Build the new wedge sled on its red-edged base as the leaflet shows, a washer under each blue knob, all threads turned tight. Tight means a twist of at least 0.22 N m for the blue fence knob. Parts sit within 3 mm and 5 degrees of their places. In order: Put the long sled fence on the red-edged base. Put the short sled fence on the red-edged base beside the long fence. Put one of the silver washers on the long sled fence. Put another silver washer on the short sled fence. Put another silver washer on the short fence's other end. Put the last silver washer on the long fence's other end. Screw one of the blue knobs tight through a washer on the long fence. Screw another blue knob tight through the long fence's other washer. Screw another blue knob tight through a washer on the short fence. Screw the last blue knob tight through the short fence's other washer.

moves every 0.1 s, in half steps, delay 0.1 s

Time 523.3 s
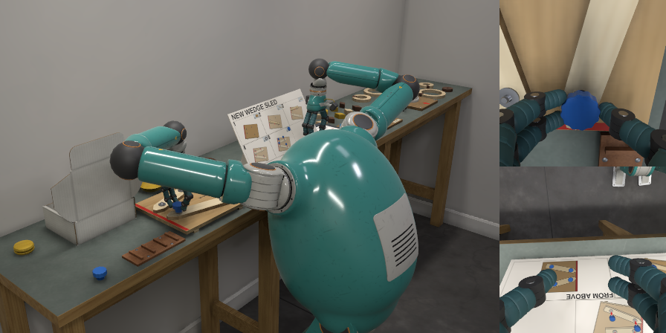C523 R557673725500600500435500424049t500466646i512532647m488532647e629628714 L442697639500600500567500426029t500523645i512477646m488477646e424631567

L498502499500620500500e498506499
L498500499500604500500t500497499i500503499m500503499
L498500499500560500500t500499500i500501500m500501500
Lt500501500i500499500m500499500
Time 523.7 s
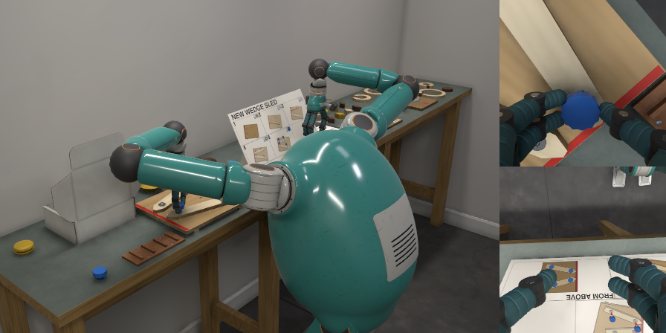C523 R557673725500600500435500424049t500466646i512532647m488532647e629628714 L442697639500600500494500400030t500523646i512477646m488476647e424633567

Lt500502500i500497500m500497500
Lt500503500i500497500m500496500
hold
Lt500502500m500499500
Lt500502500
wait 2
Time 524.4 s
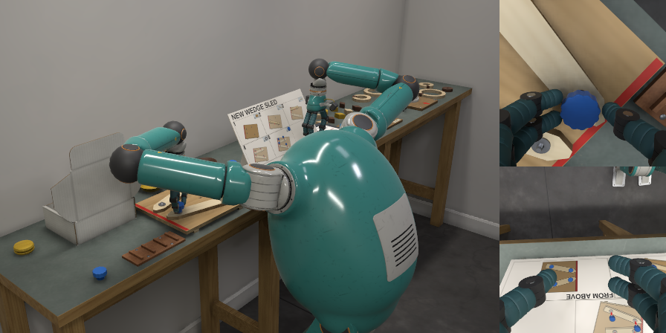C523 R557673725500600500435500424049t500466646i512532647m488532647e629628714 L442698639500600500491500400038t500528646i512473647m488473647e424633567

L500500500500498500500
L500500500500484500500
L500500500500442500500
L500500500500402500500e503488499
L502500501500384500500
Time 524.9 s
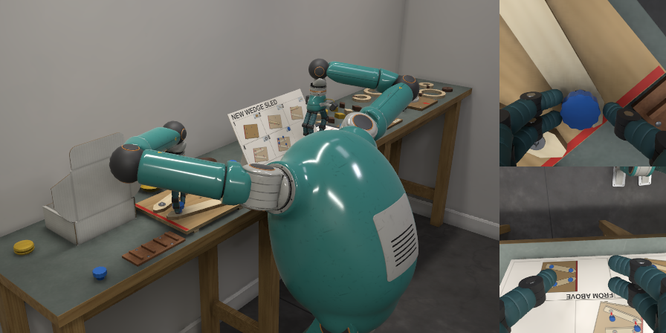C523 R557673725500600500435500424049t500466646i512532647m488532647e629628714 L442698639500600500510500401038t500528646i512473647m488473647e424633567

L502498501500380500500
L502502501500380500500
L499500502499380502500e502488501
L501500503499382502500
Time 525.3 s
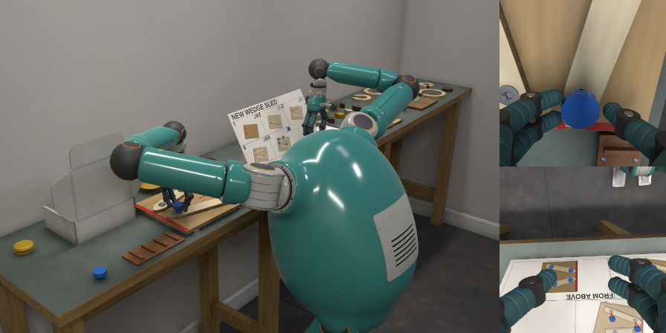C523 R557673725500600500435500424049t500466646i512532647m488532647e629628714 L442698639500600500583500444038t500528646i512473647m488473647e424632567

L501498503500382500500
L501498503500380500500e502490501
L497500501500380500500
L497500501499380502500
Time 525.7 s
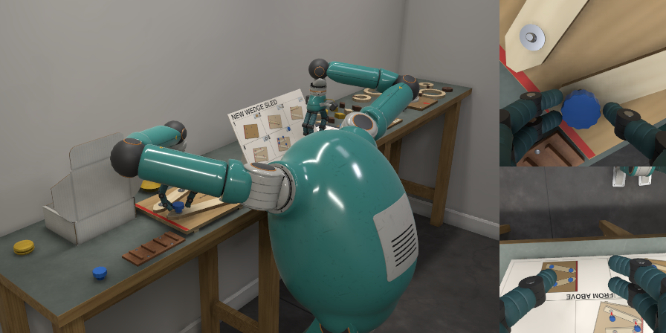C523 R557673725500600500435500424049t500466646i512532647m488532647e629628714 L442697640500600500596500529038t500528646i512473647m488473647e425629567

L499500502499380502500e503488503
L499500502500380500500
L498500499500382500500
L496502499500380500500e504488501
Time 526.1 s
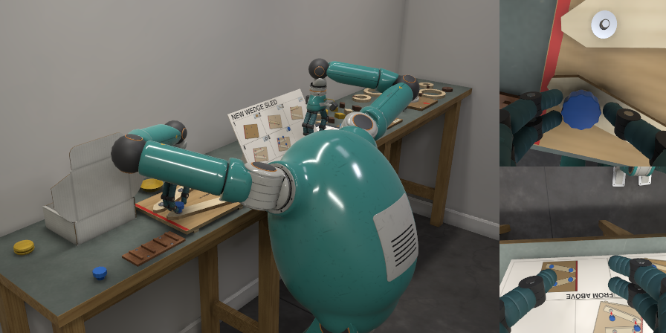C523 R557673725499600500435500424049t500466646i512532647m488532647e629628714 L442697640500600501538500593038t500528646i512473647m488473647e425627568

L498500499499380502500
L500498500499382502500
L498502499500380500500
L498500499500380500500e504486501
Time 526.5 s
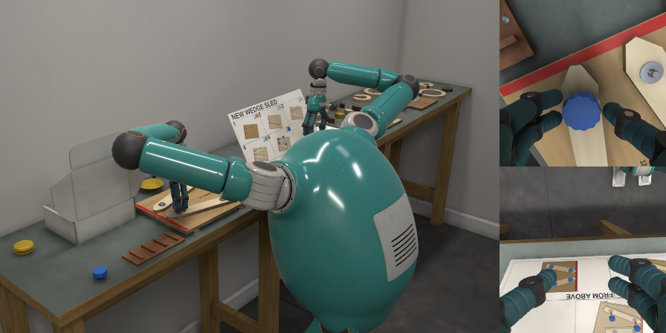C523 R557673725500600500435500424049t500466646i512532647m488532647e629628714 L441697640499600500452500588038t500528646i512473647m488473647e426625568

L499500497500380500500
L501498498500380500500
L499498497500380500500
L499500497500378500500e506484502
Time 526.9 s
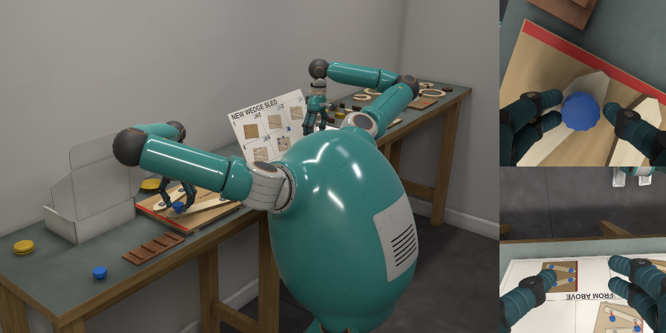C523 R557673725500600500435500424049t500466646i512532647m488532647e629628714 L441697639500600500402500518038t500528646i512473647m488473647e426623568

L501502498498378499500t500494500i500505500m500505500
L502500501500380500500
L501500498499396502500t500498500i500501500m500502500
L498498499499442502500t500496498i500503499m500504499
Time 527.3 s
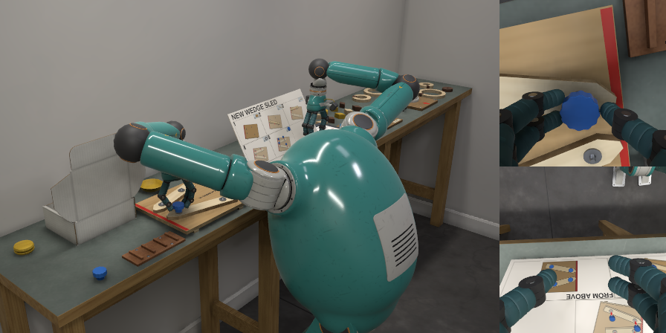C523 R557673725500600500435500424049t500466646i512532647m488532647e629628714 L441698639500600500425500434032t500524646i512476647m488475647e427620568

L498500499500496500500t500492497i500506498m500506498
L497502501501556498500t500491497i500507498m500507498
L497502501501600498500t500491497i500508498m500508498e499506504
L499500502500616500500t500491497i500508498m500508498
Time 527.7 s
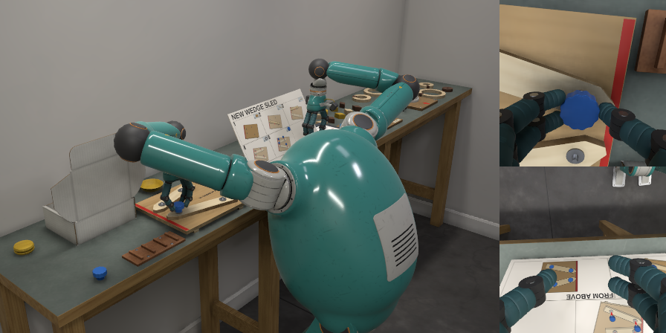C523 R557673725500600500435500424049t500466646i512532647m488532647e629628714 L441698639500600500430500428029t500522645i512476646m488476646e427621568

L499500502500618500500t500489496i500511497m500510497
L499502502500620500500
L500502500500622500500t500492498i500508498m500508498
L502500501500620500500t500494498i500507498m500507498e497508497
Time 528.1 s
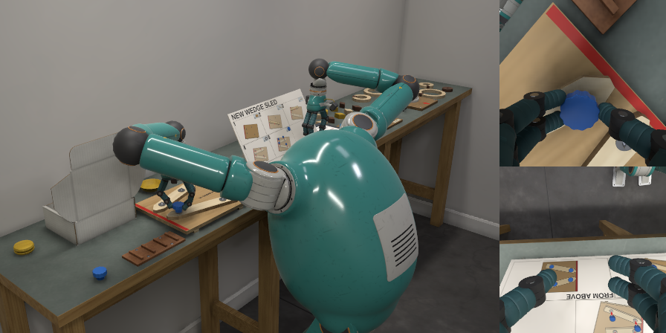C523 R557673726500600500435500424049t500466646i512532647m488532647e629628714 L441698640500600500400500508028t500522644i512477646m488476646e426623568

L502500501501618498500t500492498i500508498
L502502501501620498500t500491497m500508498
L502502501500622500500t500493498i500506499m500506499e497508501
L503500499500620500500t500492498i500507499m500507499
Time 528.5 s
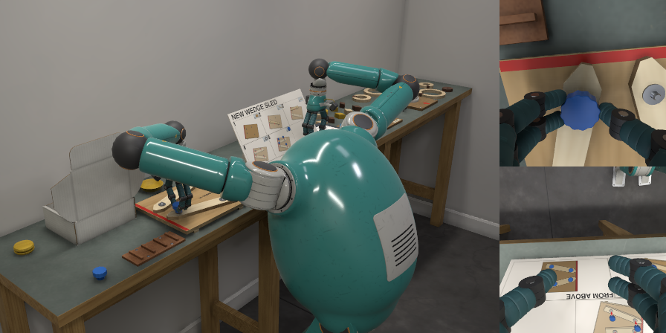C523 R557673726500600500435500424049t500466646i512532647m488532647e629628714 L441698640500600500443500582028t500522645i512477646m488477646e426626568

L503500499500618500500t500490497i500508498m500508498
L501502498501620498500t500489497e498508495
L501502498501620498500t500490497i500507498m500507498
L501502498500620500500t500491497m500506498
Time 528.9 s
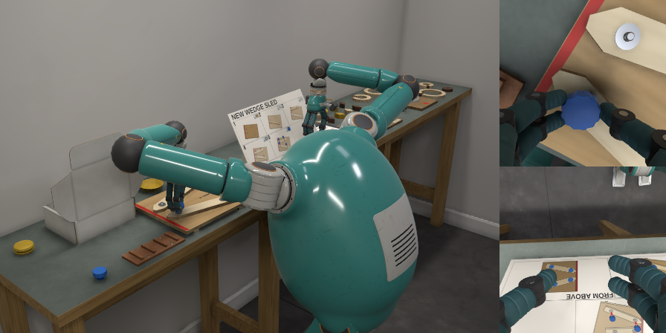C523 R557673726500600500435500424049t500466646i512532647m488532647e629628714 L442698640500600500529500596028t500523645i512478646m488477646e425627568

L501502498500620500500i500506498
L501502498500622500500t500492498m500505499e498506499
L501502496500620500500
L501500496500620500500t500491497
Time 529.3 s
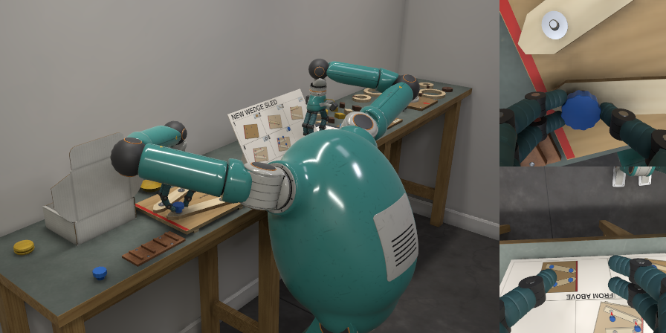C523 R557673726500600500435500424049t500466646i512532647m488532647e629628714 L442698640500600500593500538028t500523645i512478646m488477646e425629568

L499502497501618498500m500506498
L499502497501620498500e499506497
L499502497500620500500
L499500497500620500500t500491497i500508498m500507498
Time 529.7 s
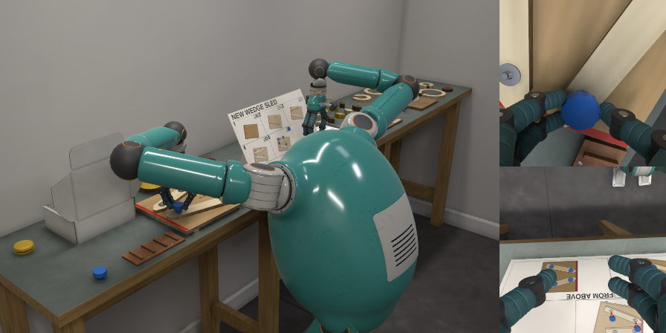C523 R557673725500600500435500424049t500466646i512532647m488532647e629628714 L442698639500600500587500452028t500522645i512477646m488477646e424631567

L496500499500620500500t500490497m500508498e499506497
L496502499501620498500i500509498
L498502499500604500500t500493498i500506499m500505499
L498500499500560500500t500499500i500501500m500501500
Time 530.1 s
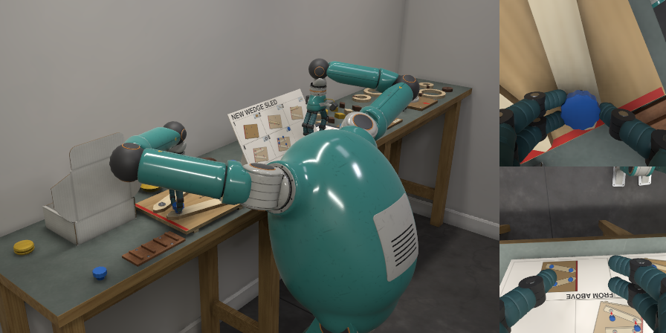C523 R557673726499600500435500424049t500466646i512532647m488532647e629628714 L442698639500600500517500401028t500522645i512477646m488477646e424633567

Lt500501500i500499500m500499500
Lt500503500i500498500m500498500
L500502500i500498500m500497500
Lm500498500
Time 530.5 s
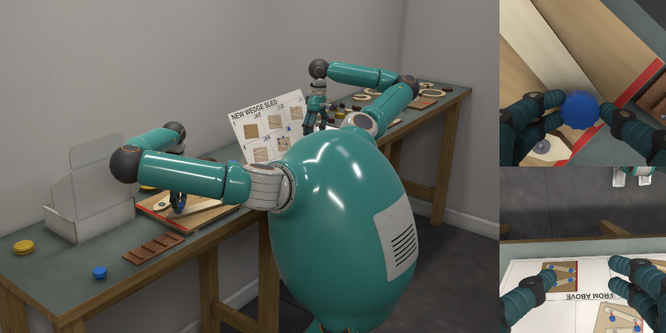C523 R557673725500600500435500424049t500466646i512532647m488532647e629628714 L442698639500600500491500400032t500524645i512475647m488475647e424634567

Li500499500
L500500500500486500500
L502498501500442500500e502490501
L502498501500400500500t500501500
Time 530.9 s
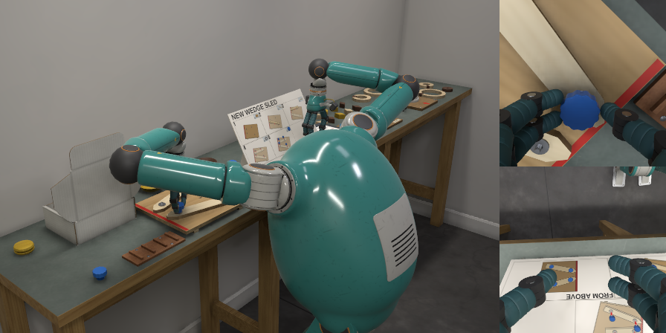C523 R557673725500600500435500424049t500466646i512532647m488532647e629628714 L442698639500600500495500400035t500526645i512474647m488473647e424634567

L502498501500384500500
L502500501499380502500t500502500e502490501
L499500502499380502500
L501500503500382500500
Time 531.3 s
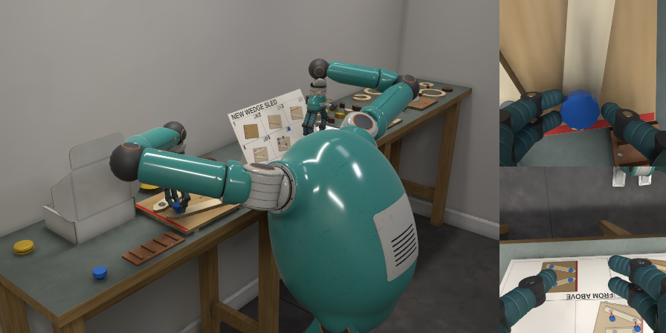C523 R557673725500600500435500424049t500466646i512532647m488532647e629628714 L442698639500600500569500427036t500527645i512474647m488473647e424632567

L501500503500380500500e501492503
L499500502500380500500
L499500502499380502500i500499500e502488501
L499498502499380502500
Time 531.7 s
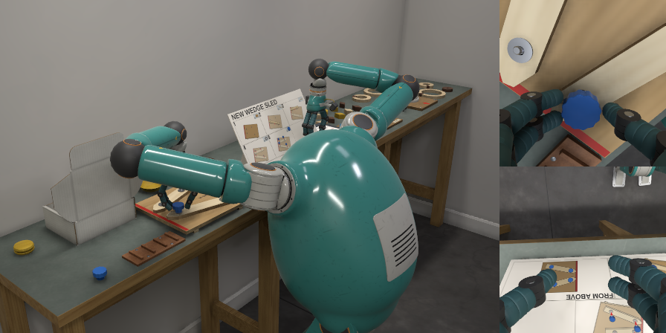C523 R557673725500600500435500424049t500466646i512532647m488532647e629628714 L442698639500600500600500508037t500528645i512474647m488473647e424630567

L499500502500380500500
L499500502500380500500e503488503
L498500499500380500500
L497500501500380500500
